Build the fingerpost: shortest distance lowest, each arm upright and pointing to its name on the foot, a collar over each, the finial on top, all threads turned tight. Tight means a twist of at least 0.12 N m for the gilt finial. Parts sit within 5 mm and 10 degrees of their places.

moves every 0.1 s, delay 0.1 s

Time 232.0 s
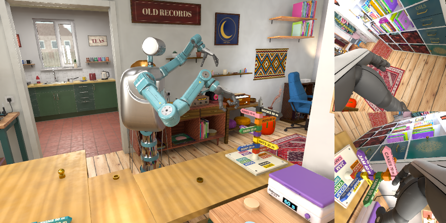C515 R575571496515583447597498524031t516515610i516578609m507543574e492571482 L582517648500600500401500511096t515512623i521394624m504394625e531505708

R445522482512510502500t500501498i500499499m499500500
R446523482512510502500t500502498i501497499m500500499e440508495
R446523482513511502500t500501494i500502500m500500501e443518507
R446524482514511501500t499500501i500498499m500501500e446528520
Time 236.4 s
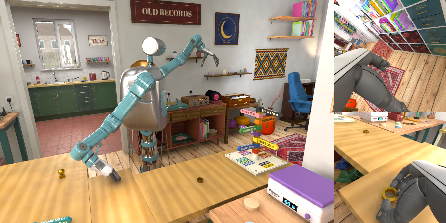C515 R433641463538584538571500429015t518525606i518566607m506543572e416591526 L582517648500600500401500511096t515512623i521394624m504394625e531505708

Rt499502499m500500497
R500500500t500503499i501496498m500500497
R500493500t500504498i501495498m500500497
R500484500t500503499m500500497
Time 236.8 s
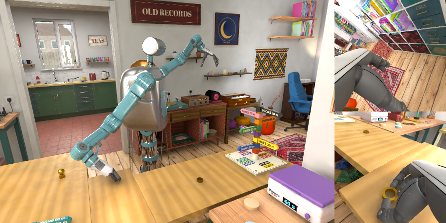C515 R433640463538584538571500429014t518526606i518566608m506543569e416591527 L582517648500600500401500511096t515512623i521394624m504394625e531505708

R503473500t499500499i500497499m500500497
R508464500m500500497
R523462499500499500500m500501498
R540464498t500502499i501496498m500501498
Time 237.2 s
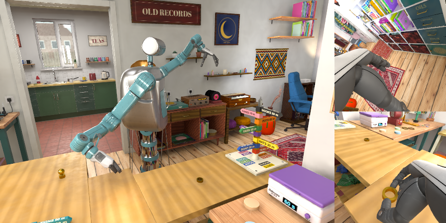C515 R438626463537584538571501429015t517525606i517566608m506544565e414589529 L582517648500600500401500511096t515512623i521394624m504394625e531505708

R552469497500499499500t500503499
R558473496500499499500i501495498m500501498e514511494
R560476496t500504499i501494498
R560478497500499499500t500504498
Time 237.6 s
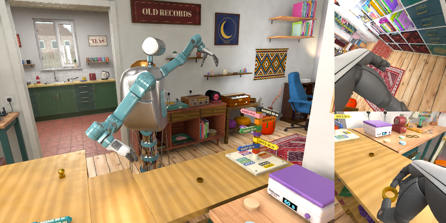C515 R462614463537585539572500430015t517526606i518566608m506545563e419593527 L582517648500600500401500511096t515512623i521394624m504394625e531505708

R560480497i501493497
R561480498500499499500t500507498i501491497
R561479499
R560479500e523505474
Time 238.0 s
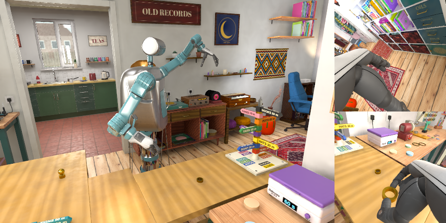C515 R488606463537584539573500432015t517526607i517566608m506545563e426596519 L582517648500600500401500511096t515512623i521394624m504394625e531505708

R560480501e526504473
R560480502e527501472
R559478504e528498470
R559476505
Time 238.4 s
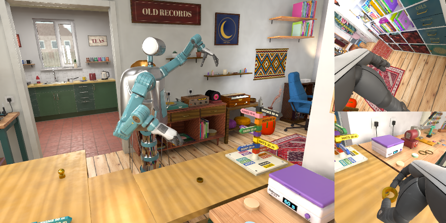C515 R513597466537584539573500432015t517526607i517566608m506545563e438596507 L582517648500600500401500511096t515512623i521394624m504394625e531505708

R558474506
R556471507
R554468508
R553466509501499499500
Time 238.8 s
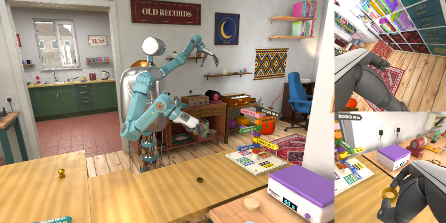C515 R538584470537584539573500432015t517526607i517566608m506545563e453591493 L582517648500600500401500511096t515512623i521394624m504394625e531505708

R552464509
R551463509500499499500
R551462510500498499500
R551462510e543463478
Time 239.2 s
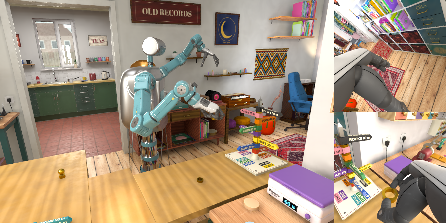C515 R560569475536584540574500433015t517526607i517566608m506545563e470577480 L582517648500600500401500511096t515512623i521394624m504394625e531505708

R551463511500498500500e547465485
R552465512500498499500e553469495
R554468514500498499500
R557471516500497499500
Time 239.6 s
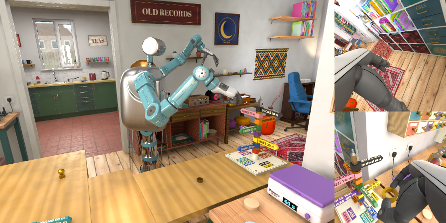C515 R581554481535584541576500435015t517526607i517566608m506545563e492563478 L582517648500600500401500511096t515512623i521394624m504394625e531505708

R558478519500496499500
R559485521500496499500
R556492522500496499500
R551495521500497499500
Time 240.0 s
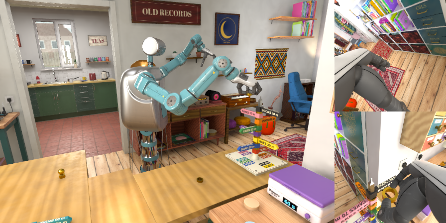C515 R605547490533584543579500439015t517526607i517566608m506545563e514553489 L582517648500600500401500511096t515512623i521394624m504394625e531505708

R538498516500497499500
R524499511
R512501506
hold
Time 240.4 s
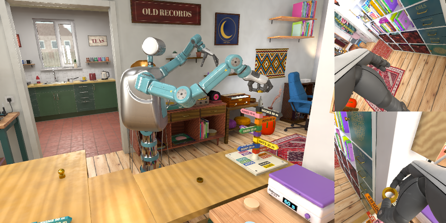C515 R616546495532584544581500441015t517526607i517566608m506545563e522549496 L582517648500600500401500511096t515512623i521394624m504394625e531505708

R501501501
hold
R500500501
hold
R500500501
hold
